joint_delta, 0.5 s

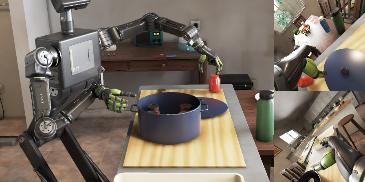R joints 24 26 -58 131 -52 -96 148, 473 -130 1028, 96 27 -8, 28 -96 6, 86, tips 15 -4 124, 21 97 125, 4 97 125, -13 98 121, -28 98 106. L joints 119 68 -123 89 74 -56 47, 552 457 998, 0 0 -100, -94 -33 0, 64, tips 15 -7 124, 24 -86 125, 6 -86 125, -10 -40 66, -21 -39 60. Torso joints 411. Base. Camera 1488 -1437 1634, -56 76 -33, 81 58 -5

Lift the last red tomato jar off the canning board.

R500500501500501500500501t500500500m500500500r500500500l500500500 L498613537405525500337501t500500500i500500500m500500500r500500500l501500500 B500500500
